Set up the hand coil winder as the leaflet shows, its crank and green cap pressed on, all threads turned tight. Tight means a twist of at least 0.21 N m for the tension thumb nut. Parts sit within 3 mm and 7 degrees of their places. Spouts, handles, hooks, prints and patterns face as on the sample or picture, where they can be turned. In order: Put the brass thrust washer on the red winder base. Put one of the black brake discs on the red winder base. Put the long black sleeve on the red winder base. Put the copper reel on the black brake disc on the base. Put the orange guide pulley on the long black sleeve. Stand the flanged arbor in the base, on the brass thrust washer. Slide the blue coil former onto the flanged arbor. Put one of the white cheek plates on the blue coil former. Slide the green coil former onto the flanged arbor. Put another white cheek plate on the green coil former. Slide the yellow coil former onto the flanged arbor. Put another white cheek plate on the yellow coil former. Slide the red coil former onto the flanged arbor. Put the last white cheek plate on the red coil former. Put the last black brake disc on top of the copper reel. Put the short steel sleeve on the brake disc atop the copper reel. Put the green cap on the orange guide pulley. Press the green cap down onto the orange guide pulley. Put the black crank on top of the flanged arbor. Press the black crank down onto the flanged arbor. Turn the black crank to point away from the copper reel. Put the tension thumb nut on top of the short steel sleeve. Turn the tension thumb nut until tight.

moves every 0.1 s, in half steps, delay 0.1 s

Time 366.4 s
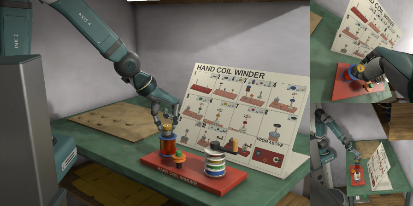C516 R508596504499600502596500526013t516530624i515571625m507545565e420482473

Rt489500500i511500500m500500502
Rt485505500i515495500m500500502
Rt486508500i513492500
Rt494509500i506491500m500500502
Rt504512499i498489498
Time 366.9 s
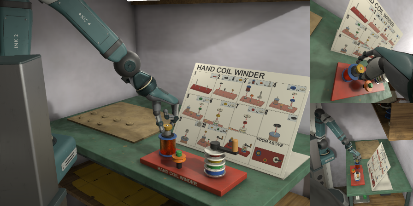C516 R508596504499600502596500526009t498532625i532568625m507545568e420482473

Rt511515498i493486497
Rt513510499i493490497
Rm500500501
Rt513509498i494492497
Rt513511497i494492497
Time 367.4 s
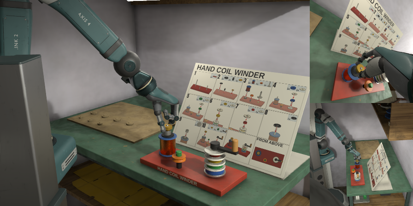C516 R508596504499600502596500526004t502535625i528563625m507545569e420482473

Rt513512496i493491496
Rt513513495i493490496
Rt512514495i493489496
Rt511515494i494487496
Rt509516494
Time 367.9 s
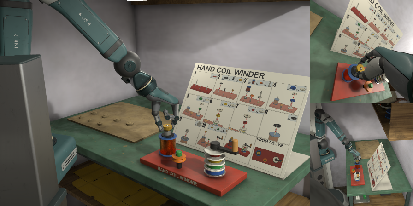C516 R508596504499600502596500527010t513531625i519569625m507545570e420482473

Rt503500499i497501500
Rt501497500i499503500
Rt500495500i499505500
Rt497496500i502503500
Rt490498500i508501500
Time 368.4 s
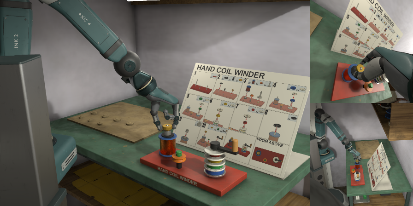C516 R508596504499600502596500526016t518528624i514573625m507545570e420482473

Rt484504500i515496500
Rt483508500i516493500
Rt490509500i510492500
Rt500511499i501490499
Rt509514498i494487497
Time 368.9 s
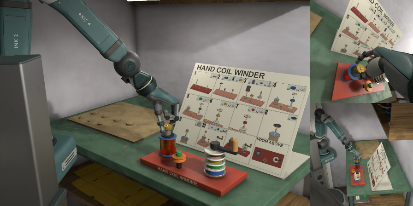C516 R508596504499600502596500526007t498534625i532567625m507545570e420482473

Rt511515497i492486496
Rt512509499i494491497
Rt513509498
Rt513510498i494492497
Rt513511497i493491497
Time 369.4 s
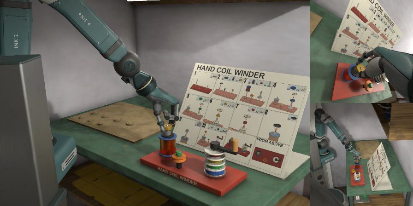C516 R508596504499600502596500526005t503535625i528563625m507545570e420482473

Rt513512496i493491496
Rt513513495i494489496
Rt512515494i494488496
Rt510515494i495487496
hold
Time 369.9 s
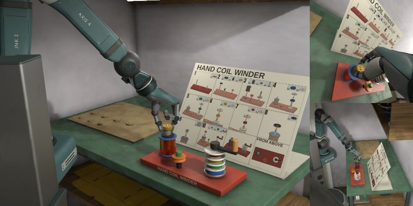C516 R508596504499600502596500527010t514531625i518569625m507545570e420482473

Rt502498500i498502500
Rt500495500i499505500
Rt498495500
Rt493497500i506502500
Rt486501500i513498500
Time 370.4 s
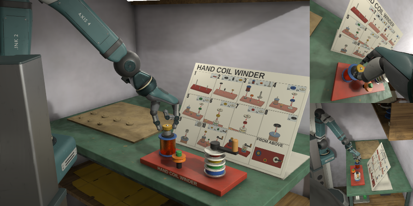C516 R508596504499600502596500526017t517527624i514574625m507545570e420482473

Rt483506500i517494500
Rt486509500i512492500
Rt495510499i504491499
Rt505513499i496488498
Rt511515498i493486497
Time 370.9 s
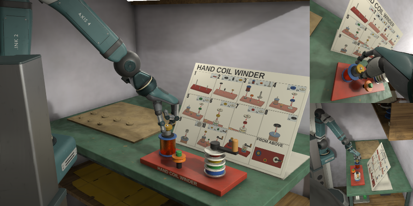C516 R508596504499600502596500526004t499536624i531565625m507545570e420482473

Rt513510499i494491498
hold
Rt512509498
Rt511511498i495491497
Rt511511497
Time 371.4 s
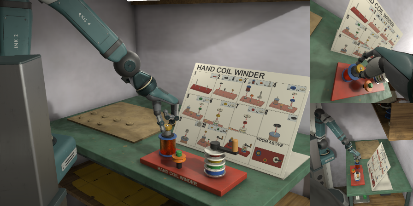C516 R508595504499600502596500526005t503535625i528563625m507545570e420482473

Rt511512497i495491496
Rt511512496i495490496
Rt511513496
Ri496489496
Rt500500499i500502500
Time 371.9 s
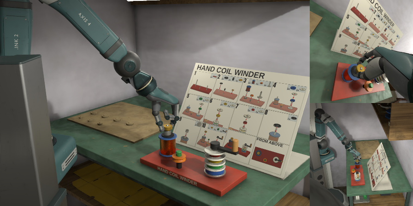C516 R508596504499600502596500526008t508532625i524567625m507545570e420482473

Rt497498499i501504500
Rt497497499i503505500
Rt496499500i503503500
Rt495501500i505499500
Rt493504500i506496500
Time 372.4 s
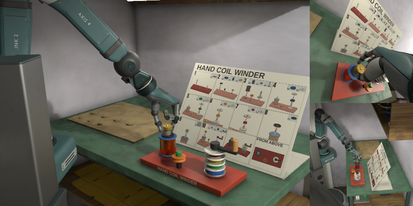C516 R508596504499600502596500526014t504529624i526572625m507545570e420482473

Rt493505500i506495500
Rt498507500i503494500
Rt505510500i498491499
Rt511514499i493487497
Rt511514498i492487496
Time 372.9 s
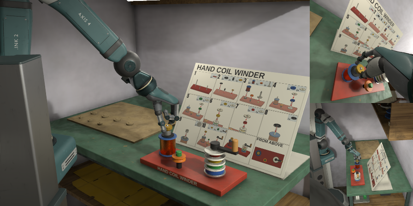C516 R508596504499600502596500526002t499537624i531562625m507545570e420482473

Rt512509499i494492497
hold
hold
hold
Ri497491497
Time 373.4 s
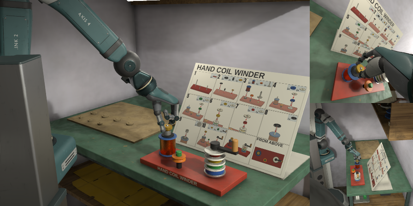C516 R508595504499600502596500527004t503535625i528564625m507545570e420482473

Rt510511498
hold
hold
hold
Rt504511498i498492498
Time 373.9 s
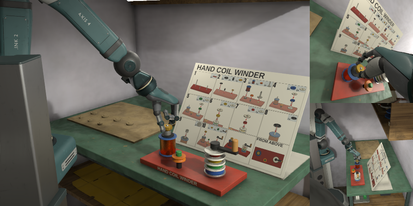C516 R508596504499600502596500526005t503535625i528564625m507545570e420482473

Rt498504499i502499499
Rt494499499i504504500
Rt497498499i502505500
Rt504495500i496508501
Rt512493500i489508500
Rt515494500i486506500
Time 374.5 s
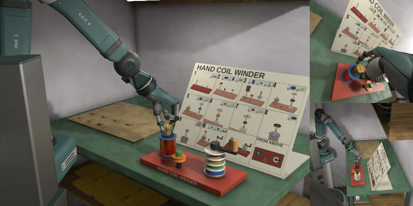C516 R508596504499600502596500526009t500533624i530569625m507545570e420482473

Rt498501500i501499500
Rt501497500i497498500m500499503
Rt504495500i495497500m500499504
Rt508494500
Rt505506500i496498500
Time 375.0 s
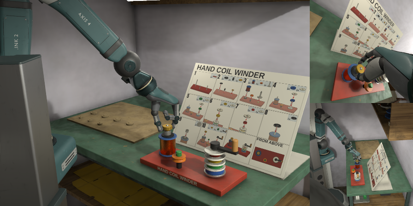C516 R508596504499600502596500526016t510527624i519572625m507544572e420482473

Rt502506500i499502500
hold
Rt500505500
Rt500502499i500496499
Rt501507498i501490499m500500498
Rt501511496i501486497m500500497
Rt501512496m500500497
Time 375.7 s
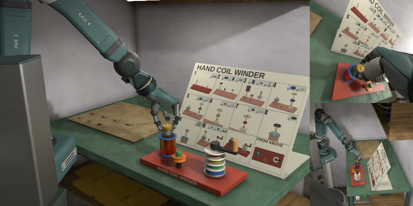C516 R508596504499600502596500526011t515531624i515571625m507544573e420482473

Rt501513496i501488497m500500497
Rm500500497
Rm500500497
Rm500500497
hold
Rm500500497
hold
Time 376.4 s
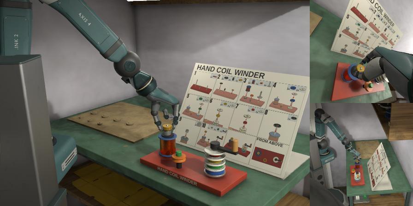C516 R508596504499600502596500526011t515532624i515570625m507544566e420482473

Rm500500497
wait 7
Rt501507498i501493499m500500501
Rt500496500i500504500m500500502
Rt498495500i502505500m500500503
Rt492497500i507503500m500500503
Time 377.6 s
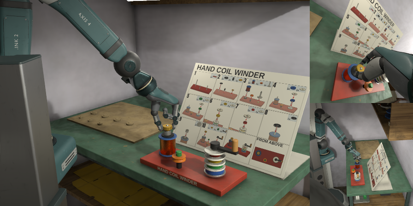C516 R508596504499600502596500526012t515531624i515571625m507544564e420482473

Rt487502500i513498500m500500503
Rt485507500i515493500
Rt489509500i510492500
Rt498510500i502491499m500500501
Rt507513499i495488498
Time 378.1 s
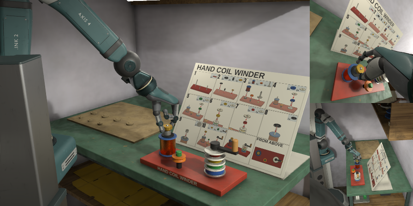C516 R508596504499600502596500526009t499533624i531569625m507544568e420482473

Rt512515498i493486496m500500501
Rt513510499i495491498
Ri495492497m500500501
Rt513510498i495492497
Rt513511496i494492496
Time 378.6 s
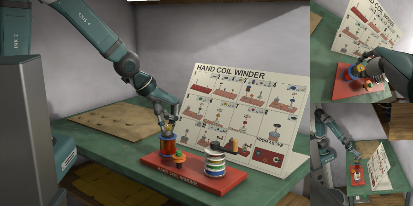C516 R508596504499600502596500526003t502536625i528563625m507544569e420482473

Rt514512495i493491496
Rt513513495i492490497
Rt512514495i493489497m500500501
Rt510515495i495488497
Rt508516494
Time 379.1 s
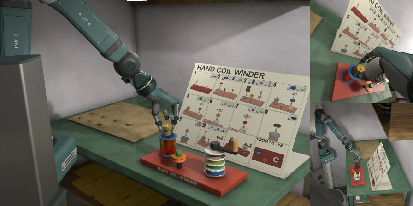C516 R508596504499600502596500527010t512532625i519569625m507544569e420482473

Rt501499499i497502500
Rt500496500i498505500
Rt499495500i499505500
Rt494497500i504503500
Rt487500500i511499500
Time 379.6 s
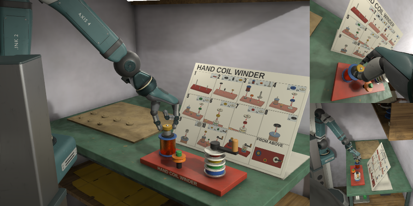C516 R508596504499600502596500527015t517529624i514574625m507544570e420482473

Rt483505500i516495500
Rt484508500i514493500
Rt493510499i506491499
Rt504513499i498488498
Rt511515498i493486496
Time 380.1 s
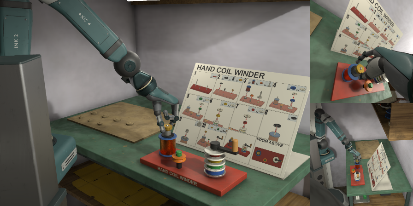C516 R508596504499600502596500526007t497534624i532567625m507544570e420482473

Rt513510499i494490497
Rt513509499
Ri495492497
Rt513510497i494492497
Rt514511496i493491497
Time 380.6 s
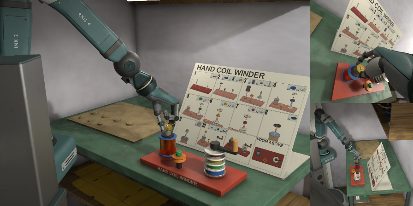C516 R508596504499600502596500526003t502535625i528564625m507544570e420482473

Rt514512495i492491496
Rt514513495i493489496
Rt512515495i494488497
Rt510516495
Rt504500499i496501500
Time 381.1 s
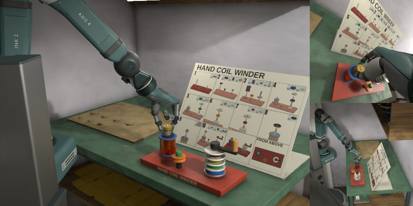C516 R508596504499600502596500527010t513532624i518569625m507544570e420482473

Rt502497500i497503500
Rt501495500i498505500
Rt498497500i501504500
Rt491499500i508501500
Rt484504500i514496500
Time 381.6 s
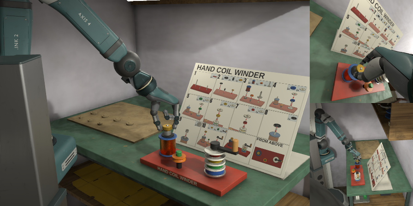C516 R508596504499600502596500527017t515528624i515575625m507544570e420482473

Rt483507500i516493500
Rt489509499i510492499
Rt500511499i502490498
Rt509514498i495487497
Rt512514498i493486497
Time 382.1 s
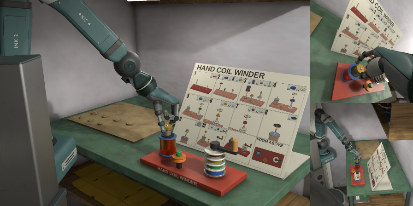C516 R508596504499600502596500526004t498536624i531566625m507544570e420482473

Rt513509499i495491498
hold
Ri495492497
Rt513510498
Ri494492497
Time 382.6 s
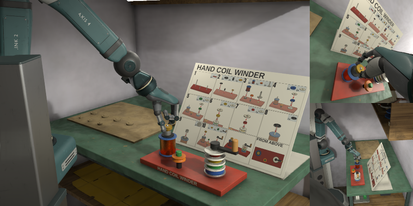C516 R508595504499600502596500526002t501536624i528563625m507544570e420482473

Rt514511497
Ri495491497
Ri495491497
Rt513512497
Rt504498500i499504500
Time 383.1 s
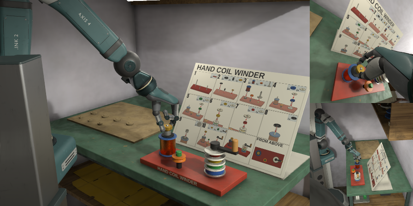C516 R508596504500600502596500527006t503534624i524566625m507544570e420482473

Rt502496500i501506500
Rt501496500i502506500
Rt497499500i504502500
Rt494503500i507498500
Rt493505500i508495500
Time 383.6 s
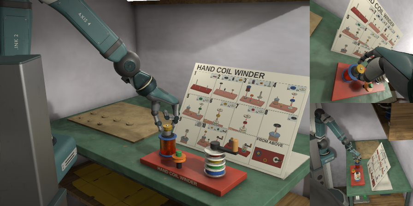C516 R508596504499600502596500527014t505529624i525572625m507544570e420482473

Rt495506500i506494500
Rt500508500i500493499
Rt507512499i495489498
Rt511514498i492487496
Rt513510499i494491498
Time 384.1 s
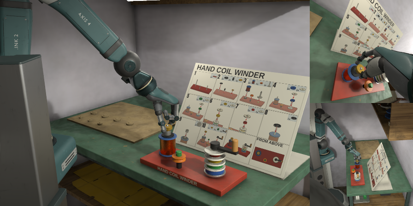C516 R508596504499600502596500526002t499537624i530563624m507544570e420482473

hold
Ri496492498
hold
Rt511510498i496492497
Rt512511498
Ri496492497
Ri496492497
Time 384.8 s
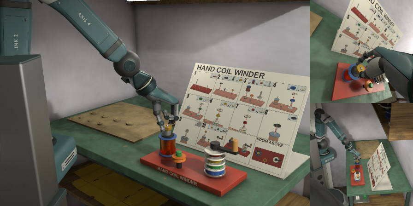C516 R507596504499600502596500527003t502535624i527563625m507544570e420482473

hold
Rt500500499i500503500
Rt498498499i502505500
Rt498497499i503506500
Rt498499500i503503500
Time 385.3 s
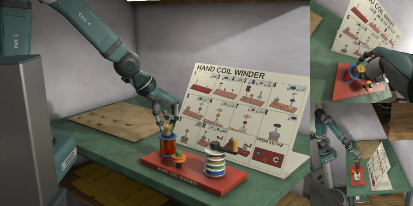C516 R508596504499600502596500527008t501533624i527568625m507544570e420482473

Rt497501500i503500500
Rt497503500i504498500
Rt497503500i503497500
Rt500505500i500496500
Rt506508500i496492499
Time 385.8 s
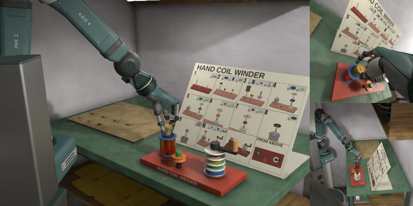C516 R508596504499600502596500526006t497534624i533567625m507544570e420482473

Rt511513499i493487497
Rt512514498i493487496
Rt513510500i495492498
Rt512509499
hold
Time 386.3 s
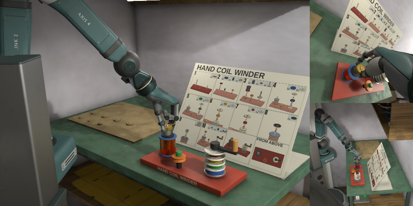C516 R507596504499600502596500526002t501537625i528563625m507544570e420482473

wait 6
Rt505510498i498493498
Rt499503499i501501499
Rt496499499i504505500
Rt499497500i502506500
Rt504494500i496508501
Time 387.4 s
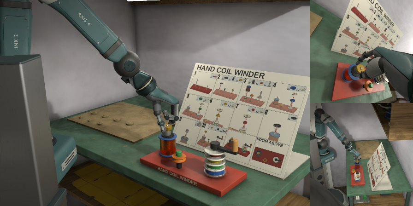C516 R507596504499600502596500527004t499535624i529564624m507544570e420482473

Rt511493500i489508500
Rt515494500i486506500
Rt499501500i501499500
Rt502497501i498497501m500500502
Rt505494500i497497500m499500504
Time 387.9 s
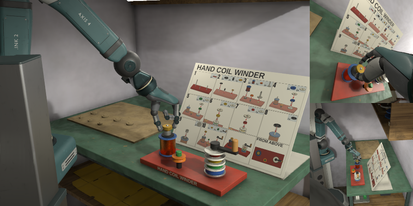C516 R508596504499600502596500526016t510528624i519574625m507544570e420482473

Rt508494500i493498500
Rt505508500i496497500
Rt502506500i498502500m500500501
Rt501506500
Ri499498499
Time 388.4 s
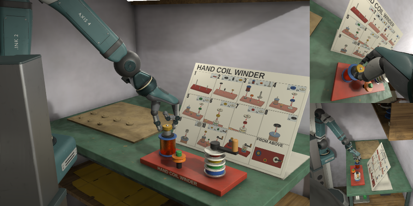C516 R508596504499600502596500526013t515530625i516572626m506544574e420482473

Rt500506498i500492499m500500499
Rt501511497i501487498m500500497
Rt501514495i502485497
Rm500500497
Rm500500497
Rt501513496m500500497
Rm500500497
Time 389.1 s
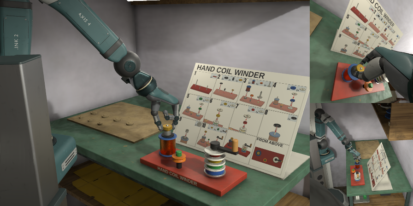C516 R508596504499600502596500526010t515532624i515570625m506544570e420482473

hold
Rm500500497
hold
Rm500500497
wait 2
Rm500501498
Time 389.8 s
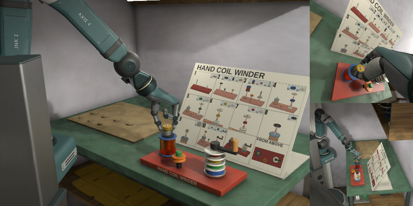C516 R508596504500600502596500526010t515532624i515570625m506544564e420482473

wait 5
Rt501507498i501493499m500500501
Rt500496500i500504500m500500502
Rt498495500i502505500m500500503
Rt492497500i507503500
Rt487502500i513498500m500500503
Rt485507500i515493500
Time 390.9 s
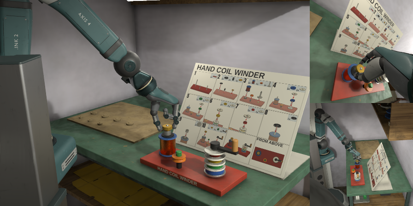C516 R508596504499600502596500526017t513528624i518574625m506545565e420482473

Rt489509500i510492500
Rt498511500i502490499m500500501
Rt507513499i495487498
Rt512515498i493486496m500500501
Rt513510499i494491498
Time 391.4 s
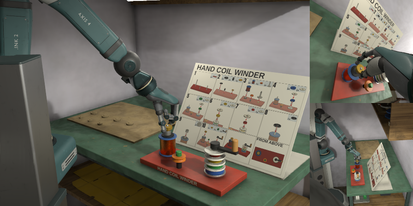C516 R507596504499600502596500526002t499537625i530562625m506545568e420482473

Ri495492497
Rt513510498i494492497
Rt513511497i493492497m500500501
Rt514511496i492492497
Rt515512495i493491496
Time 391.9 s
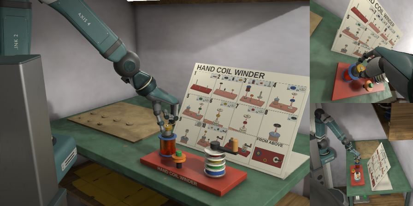C516 R507596504499600502596500527004t503535625i526564625m506545568e420482473

Rt515514495i493490496
Rt514515495i494489497
hold
Rt507499500i496503500
Rt506496500i497506500
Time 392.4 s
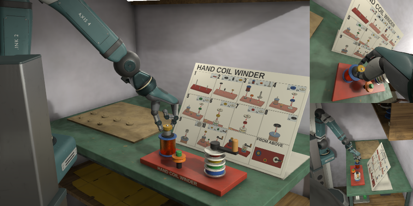C516 R507596505499600502596500527010t511532624i517568626m506545569e420482473

Rt501494500
Rt495496500i504504500
Rt488501500i511500500
Rt483506500i516495500
Rt484508500i514492500
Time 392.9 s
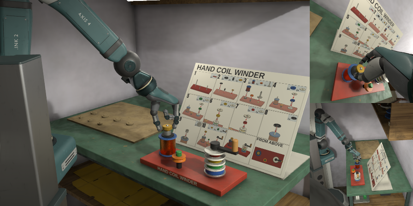C516 R508596504499600502596500526017t512527625i519574626m506545569e420482473

Rt493510499i506491499
Rt504512499i498488498
Rt511515498i493486496
Rt514510499i494490497
Ri494492498
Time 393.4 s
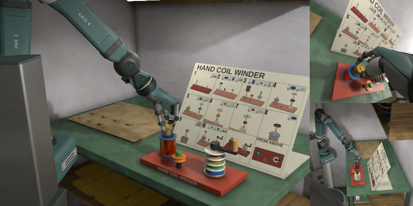C516 R508596504499600502596500526001t500537624i530562625m506545569e420482473

Rt513509498
Rt514510497i494492497
Rt515510497i493492497
Rt515511496i492492496
Rt515513496i492491497
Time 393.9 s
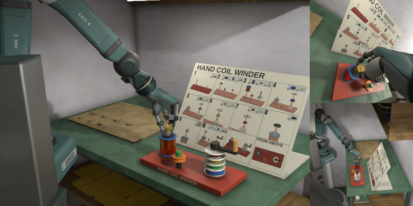C516 R507596504499600502596500527005t503534624i526564625m506545569e420482473

Rt516514496i493489497
Rt516515496
Rt513514496
Rt511508498i498493498
Rt506499499i498502499
